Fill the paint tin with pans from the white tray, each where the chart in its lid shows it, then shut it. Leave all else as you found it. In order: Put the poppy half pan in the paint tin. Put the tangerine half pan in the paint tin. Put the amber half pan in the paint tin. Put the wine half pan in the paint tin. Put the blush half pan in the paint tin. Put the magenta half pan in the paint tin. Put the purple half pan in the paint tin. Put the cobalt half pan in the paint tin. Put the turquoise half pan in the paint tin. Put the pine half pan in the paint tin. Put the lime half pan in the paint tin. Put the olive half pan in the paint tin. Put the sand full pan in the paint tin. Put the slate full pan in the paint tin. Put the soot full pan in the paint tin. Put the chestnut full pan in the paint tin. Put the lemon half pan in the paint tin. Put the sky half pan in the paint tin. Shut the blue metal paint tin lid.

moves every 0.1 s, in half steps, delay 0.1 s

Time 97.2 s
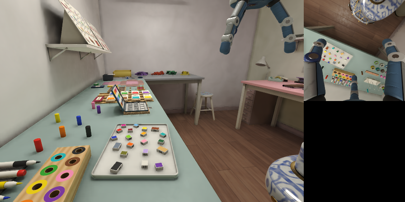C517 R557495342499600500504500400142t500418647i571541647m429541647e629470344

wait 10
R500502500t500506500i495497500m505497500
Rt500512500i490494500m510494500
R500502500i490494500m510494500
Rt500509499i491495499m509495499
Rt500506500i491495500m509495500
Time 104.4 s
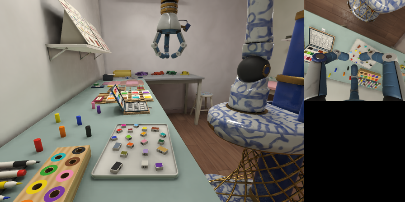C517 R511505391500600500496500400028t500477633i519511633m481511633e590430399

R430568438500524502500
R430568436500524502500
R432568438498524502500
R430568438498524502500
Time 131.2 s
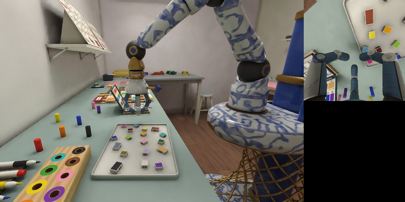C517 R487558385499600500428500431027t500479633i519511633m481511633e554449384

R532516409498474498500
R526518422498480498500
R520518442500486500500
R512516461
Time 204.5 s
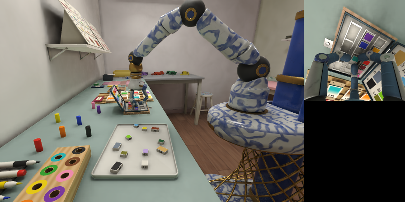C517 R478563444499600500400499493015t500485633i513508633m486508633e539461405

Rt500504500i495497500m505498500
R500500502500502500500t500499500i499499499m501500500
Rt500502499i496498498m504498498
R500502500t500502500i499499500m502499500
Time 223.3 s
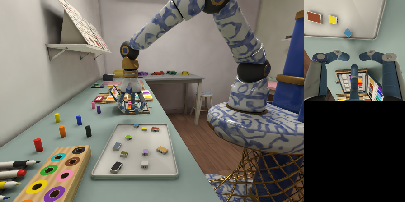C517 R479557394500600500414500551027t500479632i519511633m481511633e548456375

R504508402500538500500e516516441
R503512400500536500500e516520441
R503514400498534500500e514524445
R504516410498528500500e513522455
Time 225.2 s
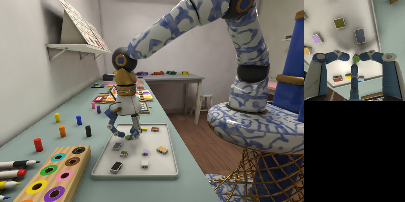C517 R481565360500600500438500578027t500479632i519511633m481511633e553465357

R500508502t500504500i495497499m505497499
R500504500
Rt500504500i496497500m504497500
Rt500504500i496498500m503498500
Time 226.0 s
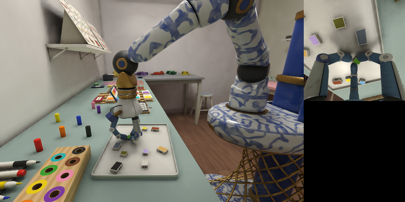C517 R481567360500600500438500578017t500484632i515508633m485508633e552466357

Rm506498496
Rt500501499m506498497
Rm506499497
hold
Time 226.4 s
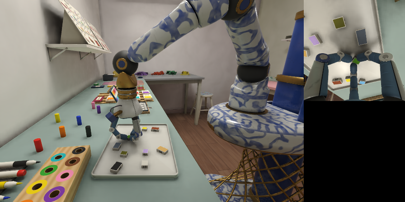C517 R481567360500600500438500578015t500486631i515506632m485506632e552466357

R500496502
R500484504
R501472514500498500500
R500464542500490502500
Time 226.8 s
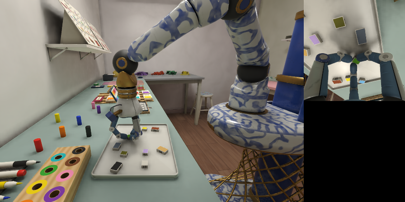C517 R481565361500600500438500578015t500486631i515506632m485506632e553464358

R498462572500480500500
R496468594500472500500
R497476604500466500500
R497482606500464500500e487482551
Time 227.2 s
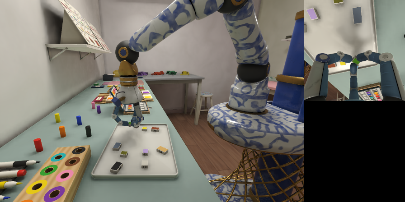C517 R481558376499600500427500568015t500486631i515506632m485506632e552457368

R497486604500464498500
R497490600502462500500
R498492598502462500500
R498494598500462500500
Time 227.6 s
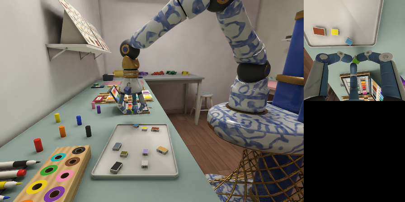C517 R480555400499600500410499543015t500486631i515506632m485506632e549455379

R496496598500464500500
R498498598502464500500
R498500598502462500500
R497504602500462500500e478510554
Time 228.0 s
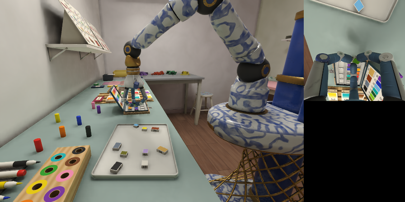C517 R479555418499600500402499521015t500486631i515506632m485506632e545455391

R497506606500464500500
R497508606500466500500
R497512600502470500500
R497516586502476502500
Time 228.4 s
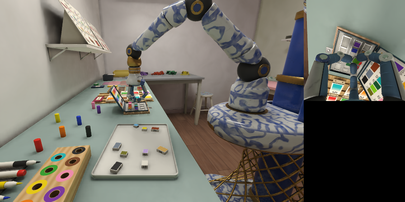C517 R479556440500600500400500495015t500486631i515506632m485506632e540459403

R499520568500484502500
R499520546500492500500
R499518526
R499512510
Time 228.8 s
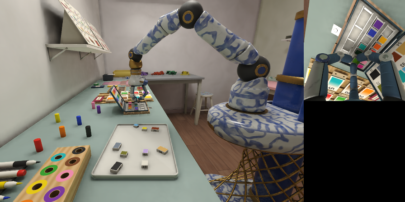C517 R478561453500600500401500485015t500486631i515506632m485506632e538463411

R500508504
hold
hold
hold
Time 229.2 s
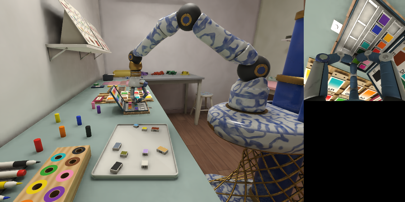C517 R478562454499600500401499485015t500486631i515506632m485506632e537463411

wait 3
R502500500
R502502500
R500506500500502500500
R500510498500504502500
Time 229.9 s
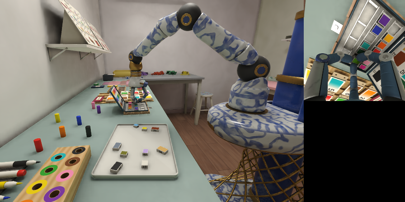C517 R478563454499600500401499486015t500486631i515506632m485506632e537463411

R500510498
R500508500
R500508500
R500506500
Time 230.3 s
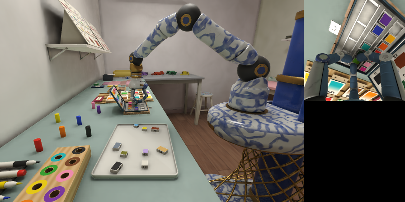C517 R478564454499600500401499487015t500486631i515506632m485506632e537464411

hold
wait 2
Ri495500498
Rt500498501i497501499m503501498
Rt500496501i500503500m500503499
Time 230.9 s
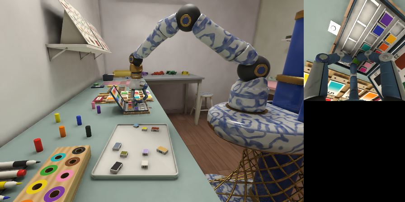C517 R478565454498600500401498487015t500486631i515506632m485506632e537464411

Rt500495502i502504501m498504500
hold
Ri502503501m498502501
Ri502502501
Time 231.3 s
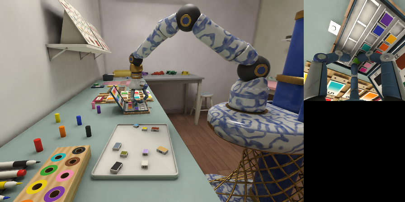C517 R478565454498600500401498487022t500481633i516509632m484510632e537464411

R496494500i502502501m499500500
R492490501t500505500i498499501m503498500
R490490501t500506500i496497500m504497500
R492496501
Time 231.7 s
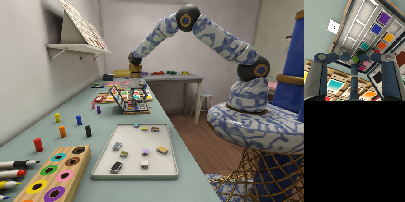C517 R477563454498600500401499487018t500484633i515509633m485509633e537464411

Rt500504500i495497500m504497500
Rt500504500i496497500m505497500
R500500500t500500499i499500500m501500500
R500502500t500502498i496498497m504498497
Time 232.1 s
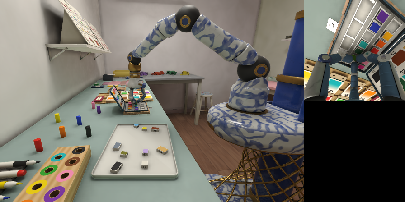C517 R476563454498600500401499487009t500488632i511506633m489506633e536465411

Rt500499500i499500500m501500500
R500502500t500502499i497498498m503498498
R500504500t500503499i496497498m504498498
R500506500
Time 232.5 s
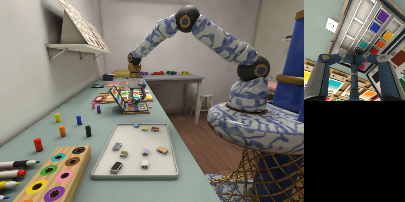C517 R476564454498600500401499487004t500489631i508505631m492505631e536465411

R500512500
R500518500t500498502i502501502m498501502
R502526500t500500501i499500501m501500501
R500528500t500501500i497499500m503499500
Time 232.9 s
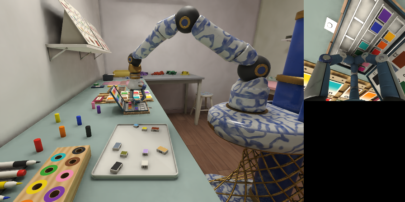C517 R476565454498600501401498487001t500491630i507503630m493504630e536466412

R500528500
hold
hold
R500508498
R501490494498500498500t500499502i500501501m500500501
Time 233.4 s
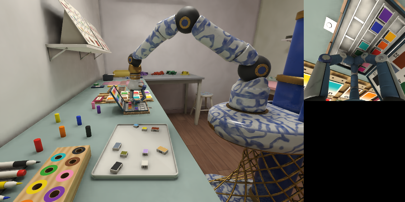C517 R476565454498600501401498487000t500491630i506503630m493504630e536466412

R502472464498502498500t500494502i506504502m495503502e511482471
R503460430500504500500t500489502i511507502m490506502
R504464402500506500500t500489502i511507502m489506502
R505476392500508500500
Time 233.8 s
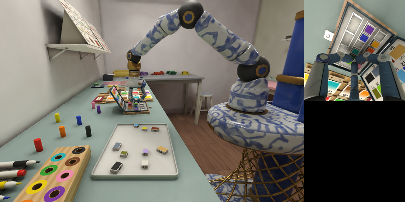C517 R477559441498600500401498490018t500482632i515508632m486508632e539460403

R506486388500508498500
R506492384500508498500t500499500
R504494386498508498500
R504496386498508500500e520490440
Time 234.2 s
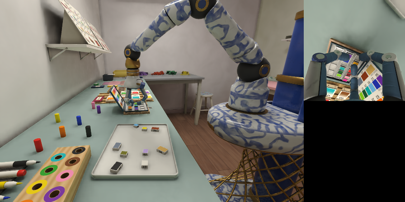C517 R478557418499600501400499496026t500479633i518511632m482510633e544455391

R504498386498508500500
R506500386500510500500
R506500386500510498500
R506500386500508500500
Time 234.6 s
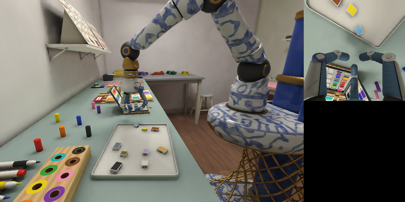C517 R479557391499600501400499503026t500478633i518511632m481510633e549455379

R504504386498508500500
R504506386498508500500
R504506386498508500500
R506508386500508500500e514522445
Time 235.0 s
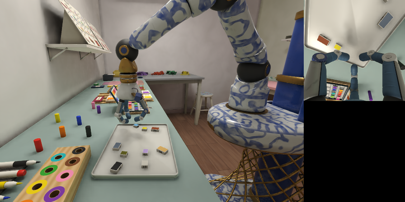C517 R480558370499600500400499508026t500478633i518511632m481510633e552457369

R506510388500508500500e512528445
R506512390500508500500e509528451
R504514404498506500500e504528460
R504516422
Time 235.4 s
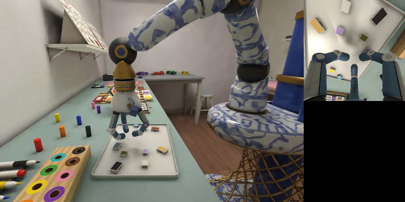C517 R481560347500600500401500514026t500478633i518511632m481510633e554463358

R502516446
R502512464
R500510482
R501508492
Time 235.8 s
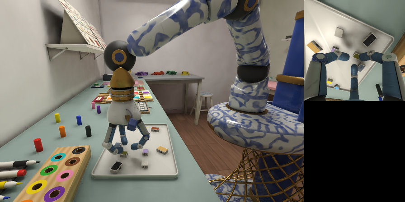C517 R482563339500600500401500514026t500478633i518511632m481510633e554466355

R500504498
hold
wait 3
R502506504
R503514506500502500500
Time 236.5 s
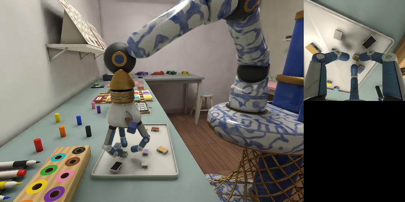C517 R482564339500600500401500514026t500478633i518511632m481510633e553466355

R502516504
R502512502t500504500i498499500m503499500
R500508500t500506500i496498500m505498500
hold
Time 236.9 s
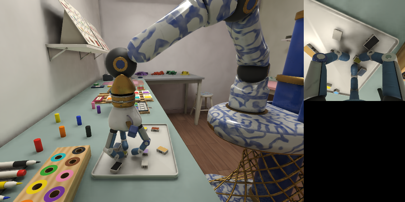C517 R482567339500600500401500515020t500483633i516509633m484509633e553467354

R500502500t500504500i496498500m505497500
Rt500499500i499500500m501499500
Rt500501499i497498498m503498498
Rt500502498i495497497m505498496
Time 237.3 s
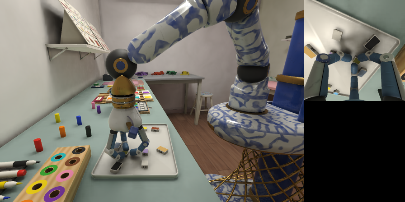C517 R482567339500600500401500515017t500484633i515509633m486508633e553467354

hold
Rt500503499i494498497m506498497
hold
Rt500501500
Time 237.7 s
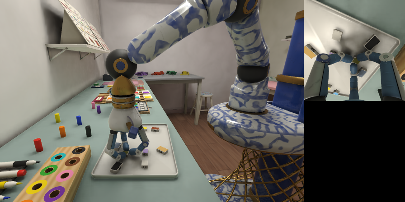C517 R482567339500600500401500515014t500487631i515507632m486506633e553467354

hold
hold
R500486504
R499472512
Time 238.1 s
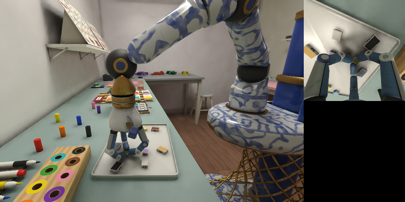C517 R482566339500600500401500515014t500488631i515507632m486506633e553467354

R500464540500498500500
R499464568500496500500
R496470592500494500500
R497478604502492500500
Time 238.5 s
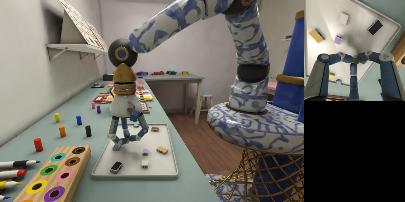C517 R481559352499600499401499512014t500488631i515507632m486506633e554460361

R497484608502492500500e494476542
R497486608500492500500e492480541
R497488608500492498500
R496490610500492498500
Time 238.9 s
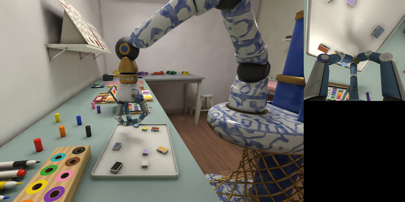C517 R481556377499600499400499505014t500488631i515507632m486506633e552455370

R497492608502492500500
R497494608502492500500
R497496608502492500500
R497496608500490500500
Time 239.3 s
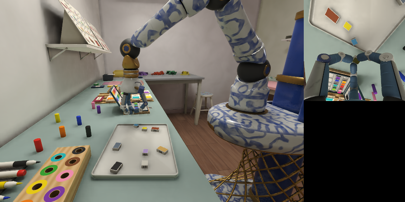C517 R480555397499600500400499500014t500488631i515507632m486506633e549453381

R497498608500490500500
R497500608500492500500e479508546
R495502608502492500500e479512544
R495502608502492500500e479514550
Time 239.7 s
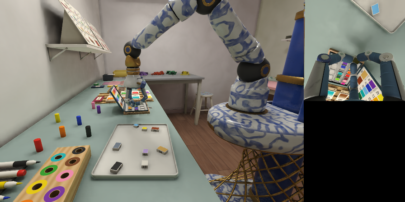C517 R479555420499600500400499494014t500488631i515507632m486506633e545455392

R496504610500492500500e478516554
R497506608500492502500
R497510606500492502500
R497514600502494500500
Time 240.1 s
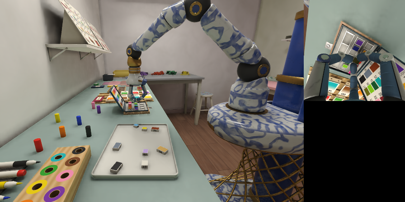C517 R478556442499600500401499488014t500488631i515507632m486506633e541458404

R497518586502496500500
R497518568
R499516546
R499516528
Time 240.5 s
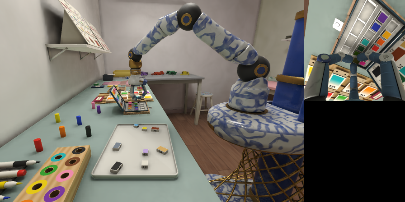C517 R478561458499600500401499486014t500488631i515507632m486506633e537464413

R501512514
R500508504
R500504500
hold
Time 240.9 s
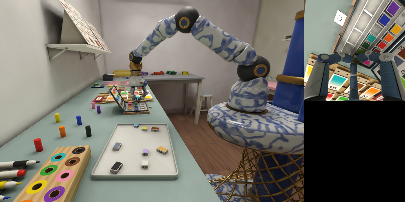C517 R478562459499600500401499486014t500488631i515507632m486506633e536465414

hold
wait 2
R498502500500496500500
R498506500500492500500
R498508500
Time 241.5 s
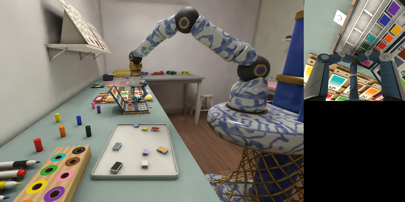C517 R477563459499600500401499483014t500488631i515507632m486506633e536465414

R498508502
R500508502500498500500
R500508500
R500506500500500500500
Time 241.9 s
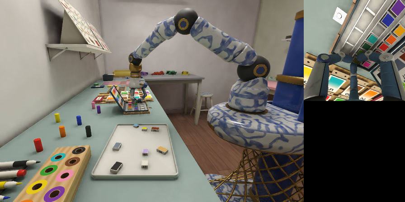C517 R477565459499600500402499481014t500488631i515507632m486506633e536466415

R500502500
hold
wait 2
Rt500499500i495500498m505500497
Rt500496501i498501500m502502499
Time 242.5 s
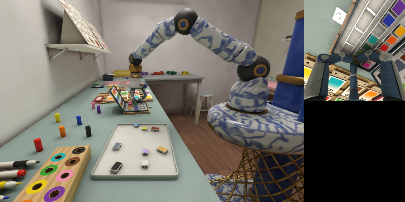C517 R477565459499600500402499482013t500488631i515506632m486506633e536466415

Rt500494501i501503500m499503499
R500500500i501503501m498503500
Rt500497501m498503500
Ri502503501
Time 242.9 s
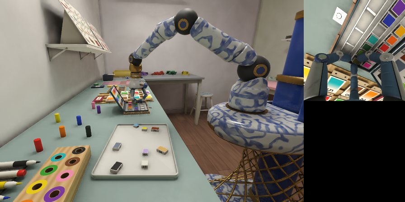C517 R477565459499600500402499482019t500482632i515508632m484508632e536466415

R498496500m499501500
R496490500t500502500i500501501m501499500
R492490499t500506500i496498500m504497500
R492494499i496497500
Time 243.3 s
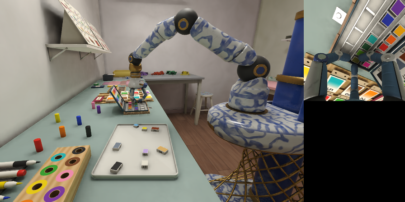C517 R476563459499600500402499482019t500483633i516510633m484509633e536466415

R494498499t500505500i496497500m504498500
Rt500504500i496497500m505498500
R500500500t500501500i498498500m502499500
R500502500t500501499i497498498m503498498
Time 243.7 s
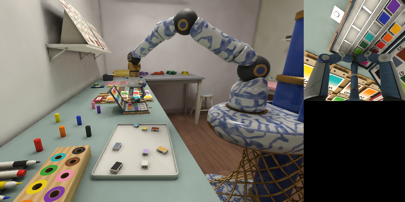C517 R475563459499600500402499482009t500489633i511507633m489507633e535467415

Rt500501500i498499500m502499500
R500502500t500502499i497499498m503498498
R500504500t500503498i496498497m504498497
R500504500t500499500i500500501m500500501
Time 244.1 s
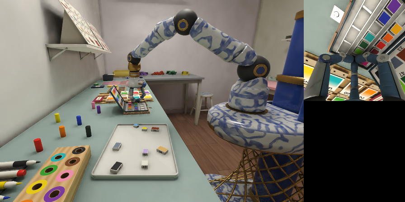C517 R475564459499600500402499482003t500490632i508505631m492505631e535467415

R500508500t500501500i498499500m501499500
R500516500t500502499i497498499m503498499
R500524500
R500528500
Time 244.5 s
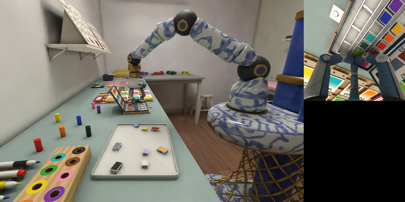C517 R475565459499600501402499482001t500491630i507504631m493504631e535468415

R500528500t500502500
hold
hold
R500510500t500501501
R502492496498498498500t500497502i502501501m498501501
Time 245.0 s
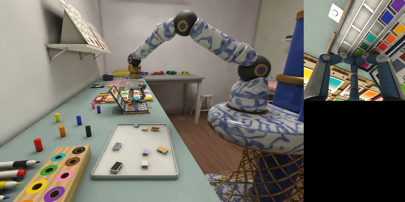C517 R475565459498600501402498482001t500491629i507504630m493504630e535468415

R507474475500486500500t500489503i509505502m491505502e512476477
R513462449500472500500t500486502i512507502m488508502
R519466432500464500500i511506502m489507502
R520480430500462500500
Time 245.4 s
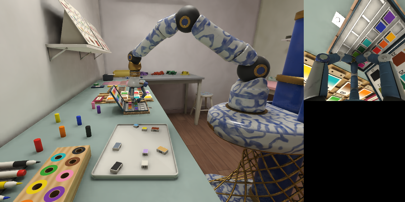C517 R477560452499600500405499469021t500480633i515509632m485509632e539461409

R518488429500462500500
R517490431500460498500i501501500
R517492435500460498500
R517494437500462500500
